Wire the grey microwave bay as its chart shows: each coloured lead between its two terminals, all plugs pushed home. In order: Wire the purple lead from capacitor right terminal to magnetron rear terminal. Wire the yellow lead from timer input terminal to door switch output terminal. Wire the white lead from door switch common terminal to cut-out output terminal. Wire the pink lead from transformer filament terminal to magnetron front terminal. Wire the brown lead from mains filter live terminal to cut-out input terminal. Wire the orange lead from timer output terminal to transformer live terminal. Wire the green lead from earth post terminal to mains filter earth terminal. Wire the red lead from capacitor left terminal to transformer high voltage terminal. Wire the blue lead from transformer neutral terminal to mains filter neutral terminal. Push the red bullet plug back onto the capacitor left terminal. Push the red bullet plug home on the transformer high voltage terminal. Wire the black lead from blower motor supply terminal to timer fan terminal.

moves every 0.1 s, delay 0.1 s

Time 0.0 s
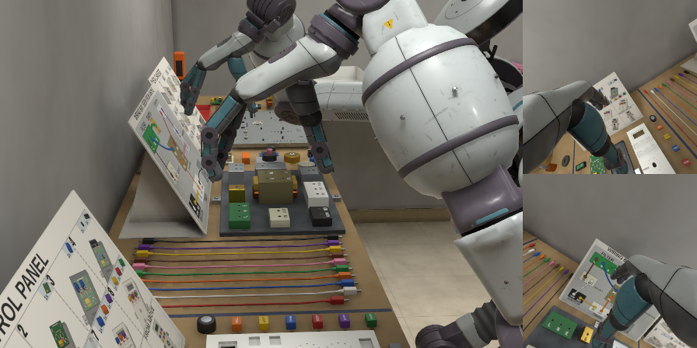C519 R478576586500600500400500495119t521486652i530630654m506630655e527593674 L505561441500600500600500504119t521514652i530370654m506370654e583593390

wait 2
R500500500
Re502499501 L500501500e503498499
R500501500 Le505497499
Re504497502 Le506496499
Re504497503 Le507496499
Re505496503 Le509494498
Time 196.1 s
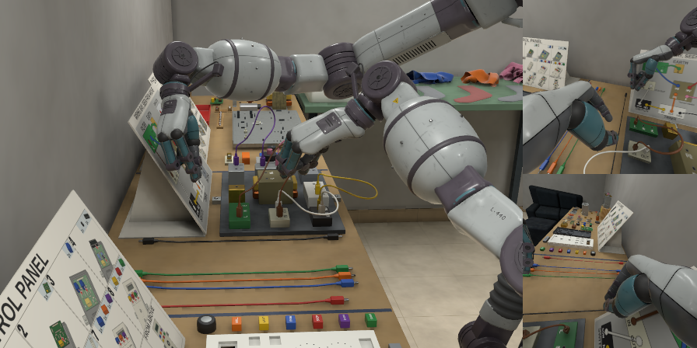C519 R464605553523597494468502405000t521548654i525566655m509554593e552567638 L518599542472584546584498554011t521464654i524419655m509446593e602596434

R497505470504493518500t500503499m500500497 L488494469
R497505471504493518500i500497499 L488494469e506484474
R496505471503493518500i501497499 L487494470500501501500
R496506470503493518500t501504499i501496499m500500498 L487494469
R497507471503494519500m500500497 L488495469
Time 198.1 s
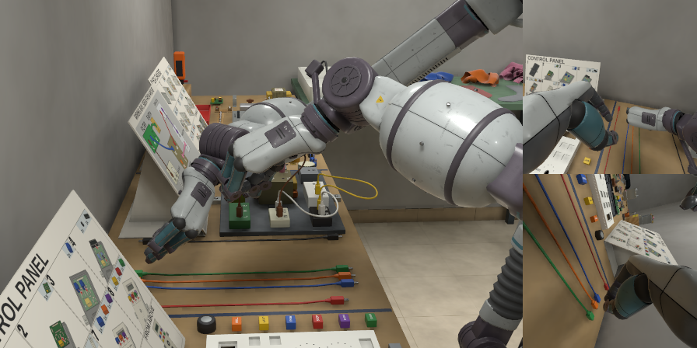C519 R450626506429570495505498400000t521546653i526562654m509555589e558583620 L495588487472585544585500553011t521464654i524419655m509446593e615568398

hold
Ri500502501
hold
hold
Rt500504499
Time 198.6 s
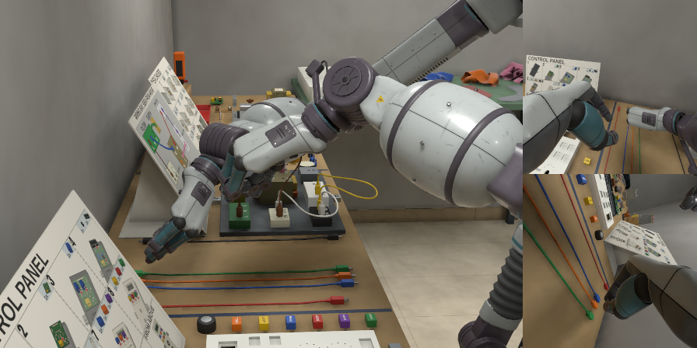C519 R450626506429571495505498400000t521547653i526564655m509555589e558583620 L495588487472585544585500553011t521464654i524419655m509446593e615568398

R500501500i500499499m500500498
R498506499500501500500m500500497
R496513497500502500500t500502499i500500499
R496517497501502500500i500502500m500499500
R498517498m500500501
R499514499500501500500i500502500
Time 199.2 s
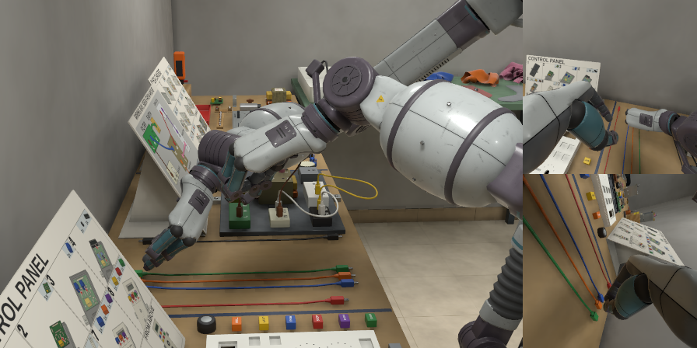C519 R449632505429571497503499400000t520546653i526562654m509554587e559585616 L495588487472585544585500553011t521464654i524419655m509446593e615568398

R500511500
R500507501i500502500m500500499
R500505500
R497503500
R494501500t501506498i501496498
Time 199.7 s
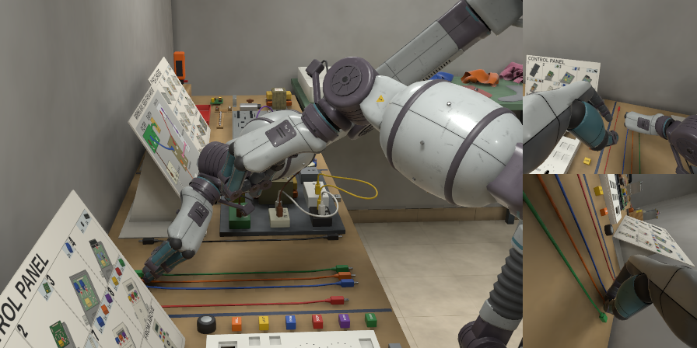C519 R449636505429571497502499400000t520546653i526562654m509554587e560586615 L495588487472585544585501553011t521464654i524419655m509446593e615568398

R489500500t502513496i502490496m500500499
R487500499t502519494i502485494m500500496
R485500499i502486494
R485500499m500500496
R485500499m500500496
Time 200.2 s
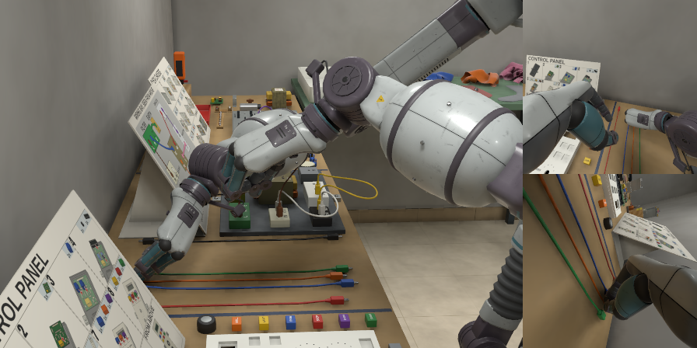C519 R443636505429571497503499400000t520547653i528559653m509554584e557583612 L495588487472585544585501553011t521464654i524419655m509446593e615568398

R485501500
R487502500t503517495m500501498
R490502500m500501498
R494502500m500501499
Ri496488495
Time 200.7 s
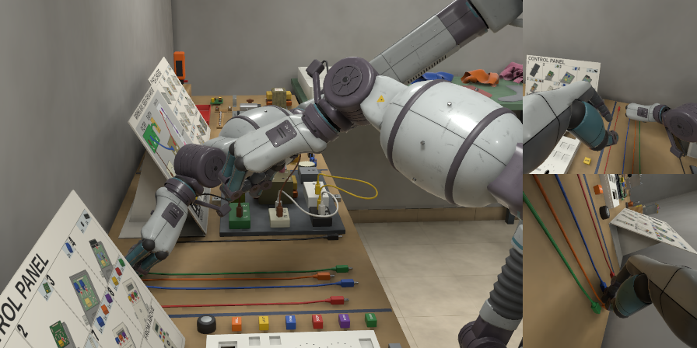C519 R436636504429571497503499400000t518551652i532557653m509555579e553579608 L495588487472585544585501553011t521464654i524419655m509446593e615568398

hold
hold
Rt508509498i502490496
Rt508505499i501495498m500500501
R501499500m500500502
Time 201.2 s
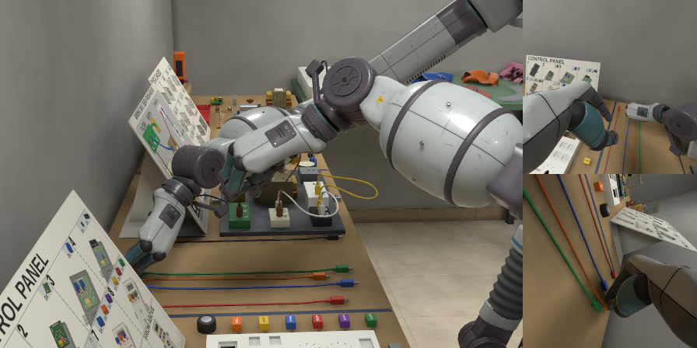C519 R436637504429571497503499400000t514551652i526560654m509556579e553579607 L495588487472585544585500553011t521464654i524419655m509446593e615568398

Rt507504499i499499499m500499503
Rt507508498i500495498
Rt508509498i501494498m500500501
Rt507510498i501493498
Rt508510497i502492497
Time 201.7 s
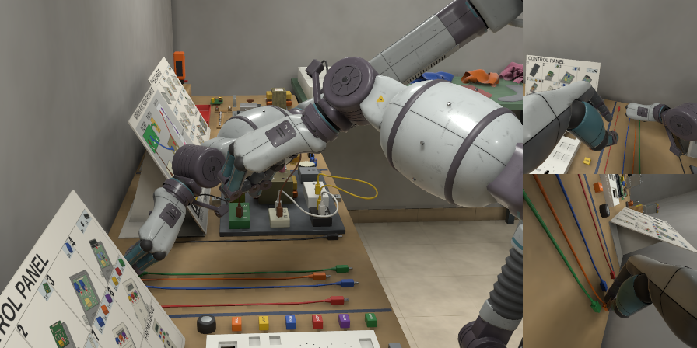C519 R436636504429571497503499400000t515551652i526561654m509555582e553579607 L495588487472585544585500553011t521464654i524419655m509446593e615568398

R500497500t508508498i501493498m500500501
R500491500t507498499i500505500m500499504
R500486500t506487501i498517502m500500508
R502486500t506483501i498520502m500500508
R503488500t503486501i498516501m500500507
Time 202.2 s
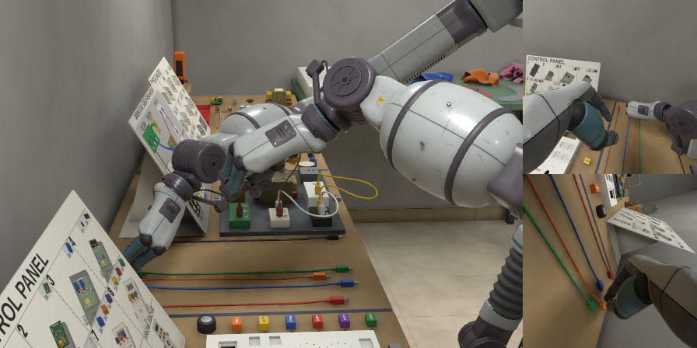C519 R436632504429571497503499400000t520545652i525570655m509554587e552578609 L495588487472585544585501553011t521464654i524419655m509446593e615568398

R502490500
R501493500i499502499
hold
hold
R500500500t500501500
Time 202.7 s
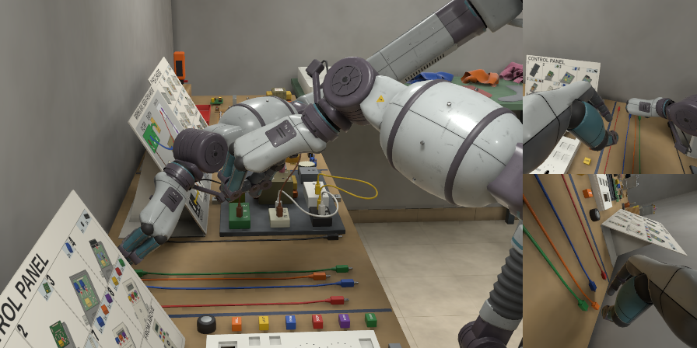C519 R437629505429571497503499400013t521535653i524581655m509554593e552577610 L495588487472585544585500553011t521464654i524419655m509446593e615568398

Ri499500500
R499503501500498500500
R495509504500493500500
R491513506500490500500
R489514505499492500500
R491513502499495500500
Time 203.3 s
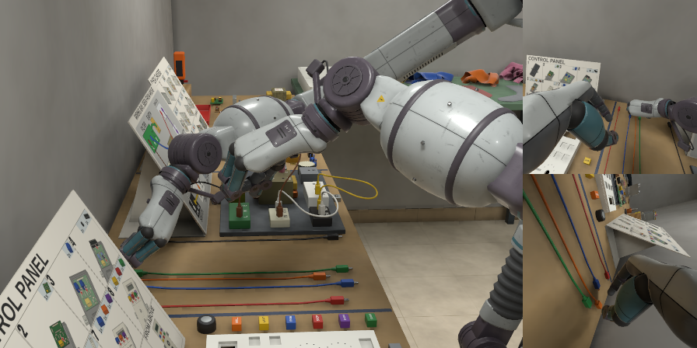C519 R435632506430571492511499401012t521536653i523581655m509554593e550575610 L495588487472585544585501553011t521464654i524419655m509446593e615568398

R495512501500497500500e498498492
R497508500
R499505500
R500506500
R500505500
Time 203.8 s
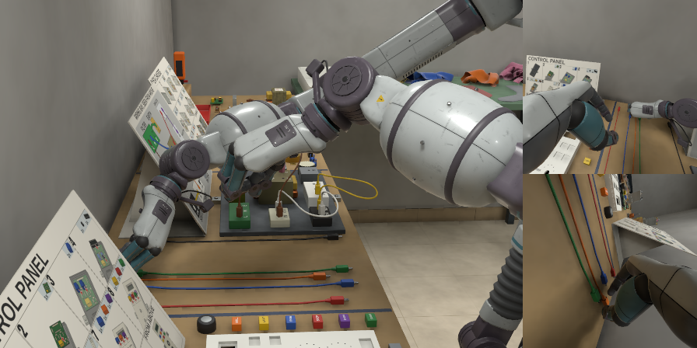C519 R432637506430570487516498401012t521536653i523581655m509554593e549574606 L495588487472585544585501553011t521464654i524419655m509446593e615568398

R500503500
R500502500
hold
hold
R500502500i500499500
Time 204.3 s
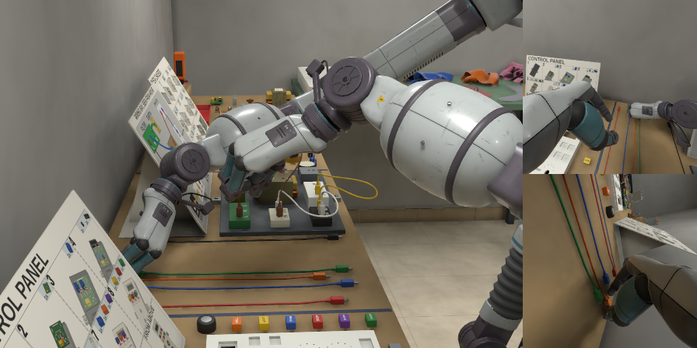C519 R432638506430570487516498401012t521536653i523581655m509554593e550575606 L495588487472585544585500553011t521464654i524419655m509446593e615568398

Rt500501500i500498500
Rt501503500i501496500
Ri501496500
Rt500503501i500495500
Rt500502501i501494500
Rt500503501i501494500
Rt500505500i501492500
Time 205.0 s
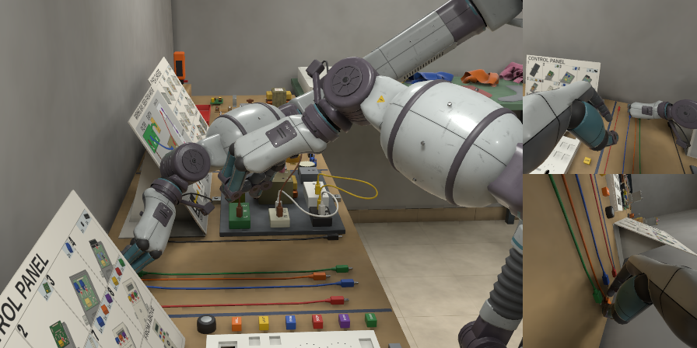C519 R432638505430570487516498401007t521539654i523578656m509554593e550575606 L495588487472585544585500553011t521464654i524419655m509446593e615568398

Rt500506499i501491499
Rt500506500i502489499
Rt500505500i502489499
Rt500501499i501492497
Rt501506497i502489496m500500498
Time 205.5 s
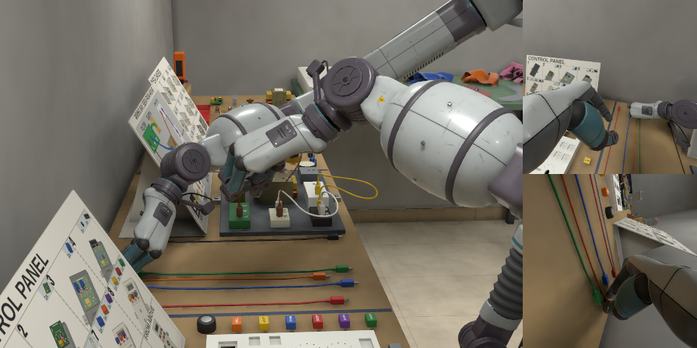C519 R432638505430570487516498401000t521544654i524573657m509554593e550575606 L495588487472585544585500553011t521464654i524419655m509446593e615568398

Rt501510496i502486495m500499496
Rt501511497
Rm500500496
Rm500500496
Rm500500496
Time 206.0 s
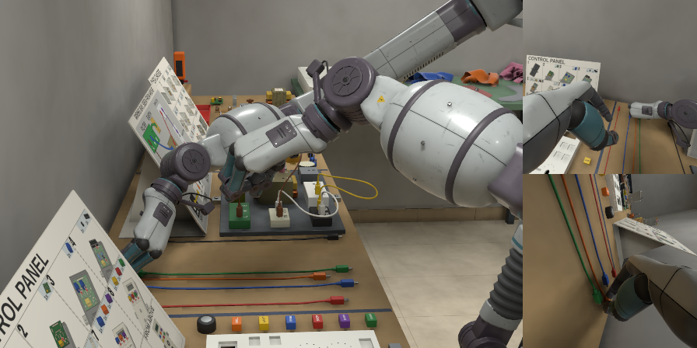C519 R432638505430570487516498401000t521545653i524572656m509554588e550575606 L495588487472585544585500553011t521464654i524419655m509446593e615568398

Rt502510497m500500496
hold
R498499501501502498500m500500496 L499501500
R496489501502505495500 L500503501
R494475500502508491500t502508498i502488496m500501497 L500504502
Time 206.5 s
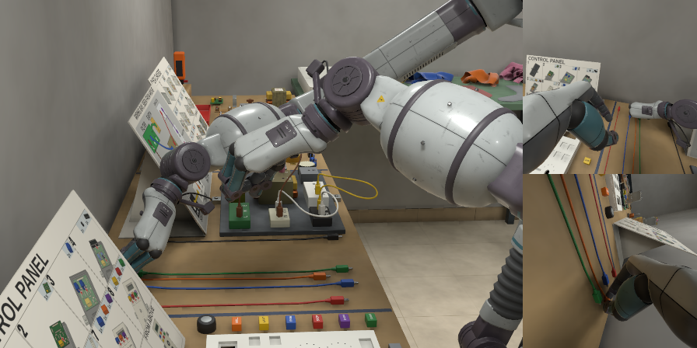C519 R432637506431572489514498401000t521545653i524572656m509554582e548573606 L495589487472585544585500553011t521464654i524419655m509446593e615568398

R494463499501511488500t502507498i502490497m500501498 L501505503
R496459500501513486500t502508497i502489496m500501498 L502507503
R499460501500514486500t501506498i501492498m500501499 L502508502
R501459502499514486500i501493498m500501501 L502507502
R504462503499513485500t501506499i501494499m500500502e488477502 L502508503
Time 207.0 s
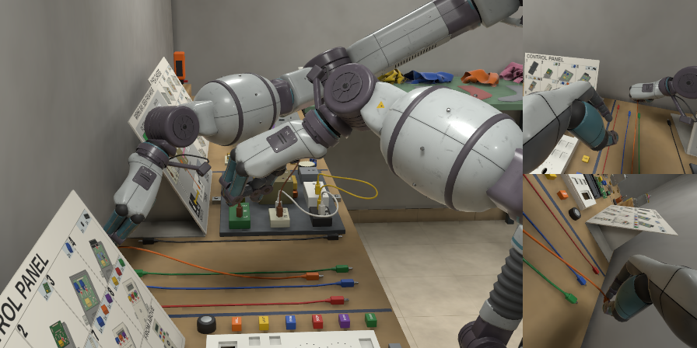C519 R431618507448585503492498400000t522543653i524571656m509555579e541561606 L496591488471585544585501553011t521464654i524419655m509446593e616570399

R506462504498513485500i501493498 L501508504
R508463505497514485500t501508498i501492497 L501507503
R511464505497514486500t501509498i501491497 L501506503
R514465506496513486500t501510497i501490497m500500499 L501506503
R515466506495513486500t502511497i502489497m500500498 L502507503
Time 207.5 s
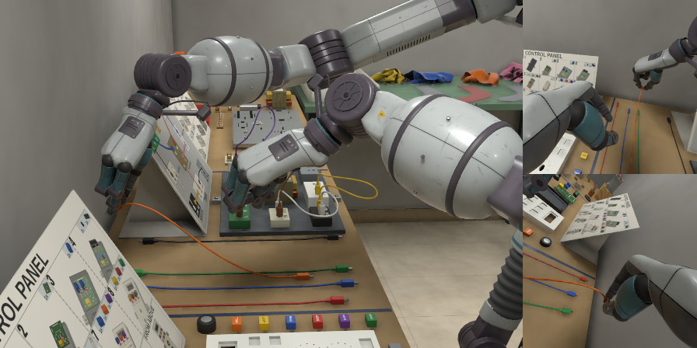C519 R435600509471595508469498405000t521543653i524571656m509555581e538554608 L496595489472585544585500553011t521464654i524419655m509446593e616572400

R516468507494513486500t502512496i502488496 L502508503
R518469508494513487500 L501507502
R520472508493513487500t502510497e501496518 L501507502
R522473508493513487500 L501507502
R523475509492514488500 L501507503
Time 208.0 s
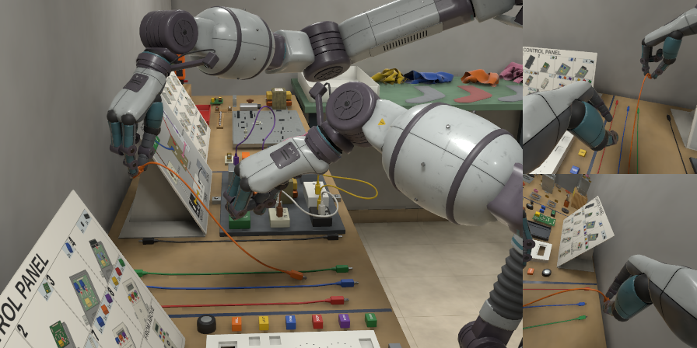C519 R447582513498600499445498417000t522544653i524571656m509555579e537550617 L497599491472585545585500553011t521464654i524419655m509446593e617574401

R523476509491514488500 L501507503
R524478509491513488500 L501507503
R524479509490513489500 L500507503
R525481509489513490500 L500507503
R525483509489513490500 L501507503e500501501
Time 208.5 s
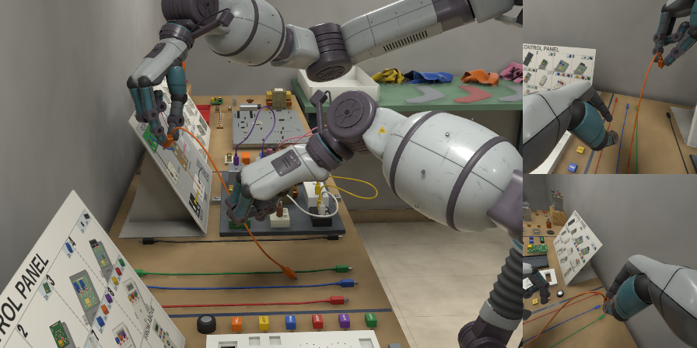C519 R461569517515597480425498434000t522544653i524571656m509555579e542555629 L497602492472585544585500553011t521464654i524419655m509446593e618576403

R526484508489513491500 L501507503
R525486508488513491500 L500507502
R525489507488513491500 L500507503
R525489507488513492500 L499506503
R525490507487513494500 L499507502
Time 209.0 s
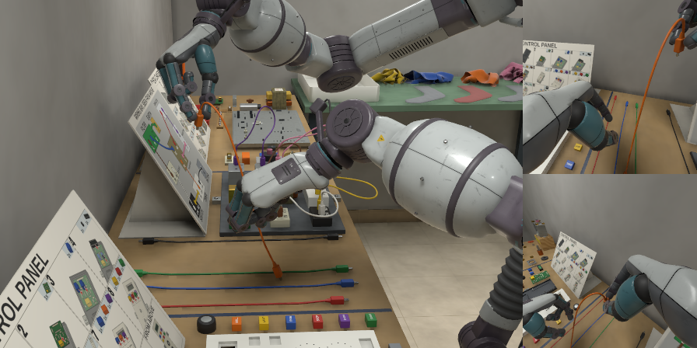C519 R475560520522587455411499455000t522544653i524571656m509555579e551565640 L497606494472585545585500553011t521464654i524419655m509446593e618578404

R523493505487512494500 L500508502
R519495504489510495500 L500507502
R515496503491508497500t502509498i501490497e516514511 L499506502
R512498502493507497500t502508498i501491497m500501499 L499507502
R508500501495505498500t502506499i501494499m500501500 L499508503
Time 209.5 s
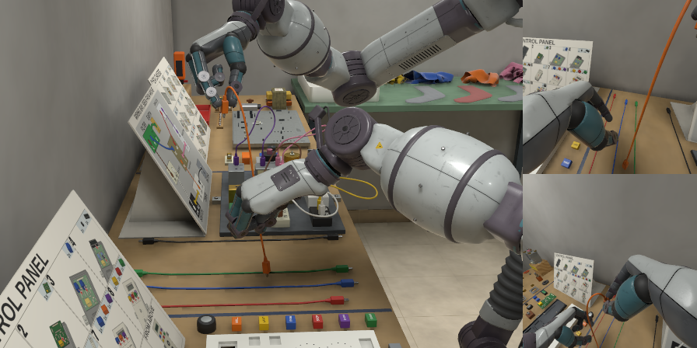C519 R484556522518575436404499472000t522544653i524571656m509555579e560573646 L497609495472585544585500553011t521464654i524419655m509446593e618579405

R505500500496503499500m500500502 L499507503
R504500501i501494498m500499503 L499507503
R504501503499501499500t502506498m500499503 L499507502
R507502507 L499507502
R512504513500500500500 L499507502
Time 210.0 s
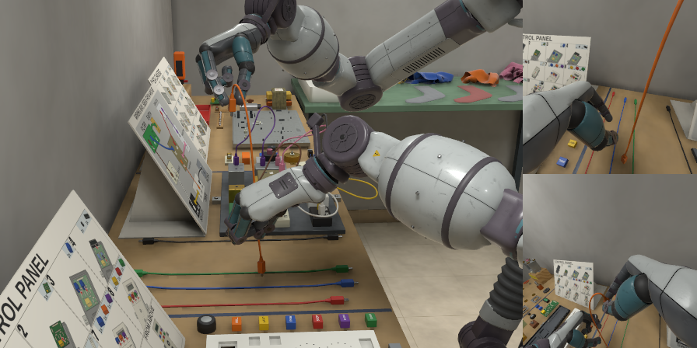C519 R487556522515571431402500478000t522544653i524572656m509555581e564576648 L496613496472585545585500553011t521464654i524419655m509446593e618581407

R514503517 L499506502
R512503515 L499505503
R508503509 L499504502
hold
hold
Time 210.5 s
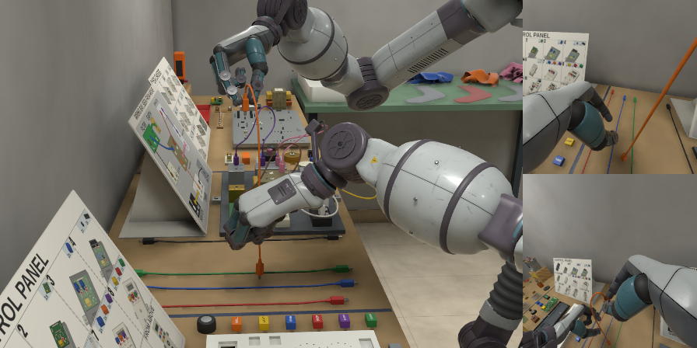C519 R493558529515570431402499478000t522544653i524572656m509555582e570578655 L496616498472585544585500553011t521464654i524419655m509446593e618583408

hold
R500500500
hold
hold
R500500501 L500499501
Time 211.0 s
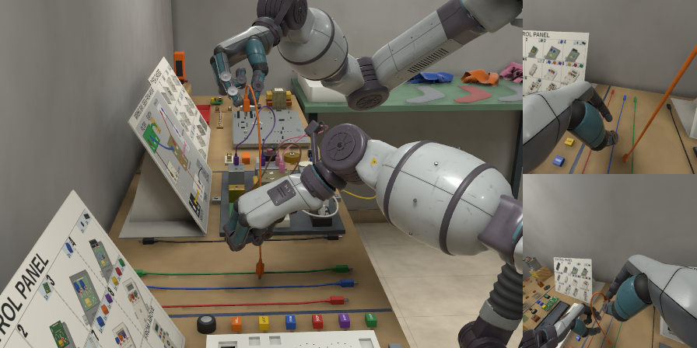C519 R493558529515571431402499478000t522544653i524572656m509555582e570578655 L496616497472585544585500553011t521464654i524419655m509446593e618583408

hold
hold
hold
L510500500499497501500e506500498
L521500500498493501500e512504499
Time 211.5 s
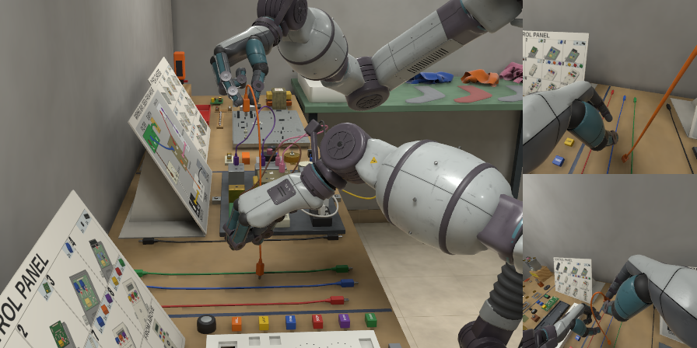C519 R493558529515571431402499478000t522544653i524572656m509555582e570578655 L496616498471585544584501554011t521464654i524419655m509446593e618583409

L531499500498490502500e518509502
L536499502497489502500e520513505
L537500505496487502500e518518512
L532502509496487502500e512522519
L510507516497491501500e497523526
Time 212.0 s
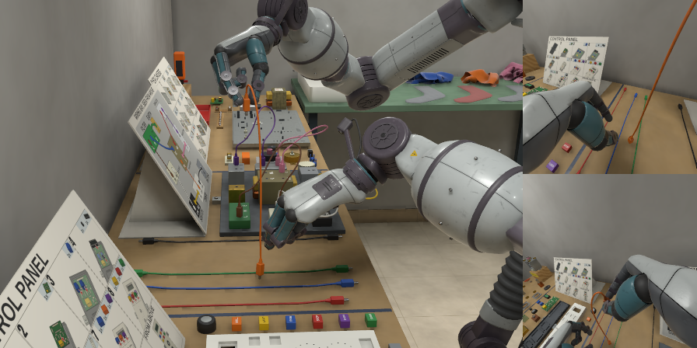C519 R493558529515571431402499478000t522544653i524572656m509555582e570578655 L514616498459585532570507571011t521464654i524419655m509446593e628590412

L488512521498495500500e484522529
L480514518e483515524
L487517512
L494510505
hold
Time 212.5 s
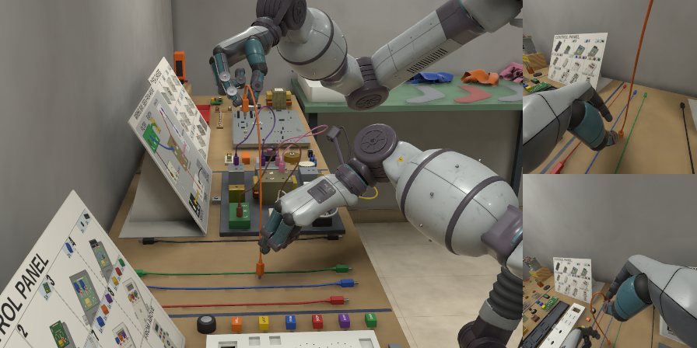C519 R493558530515571431402500478000t522544653i524572656m509555582e570578655 L508622506458586529567508574011t521464654i524419655m509446593e623598423

hold
hold
hold
hold
L500501500
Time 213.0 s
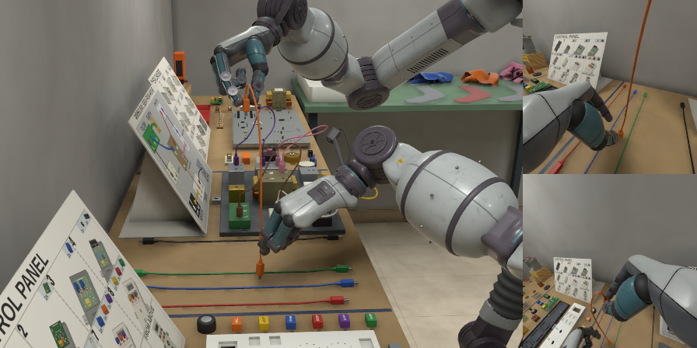C519 R493558529515571431402500478000t522544653i524572656m509555582e570578655 L509622506458586529567508574011t521464654i524419655m509446593e623598423

L499501500
hold
hold
hold
Rt500506498m500500501 L497508502500501501500
L493516505500503502500
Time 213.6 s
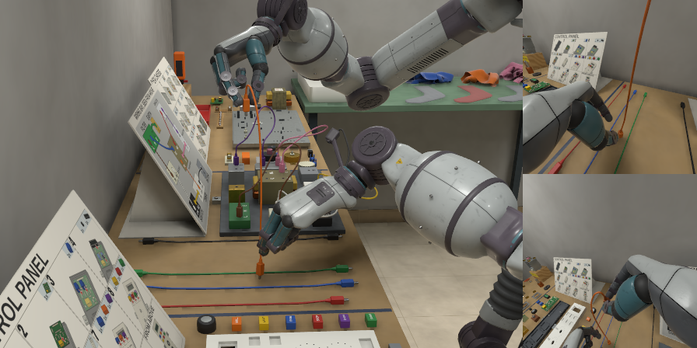C519 R493558529515571431402499478000t522544653i524572656m509555582e570578655 L508623506458586529567508574011t521464654i524419655m509446593e623598423

R500501500 L491521506
L490519506e497504507
L492516506e496503506
L494511504
L497508502
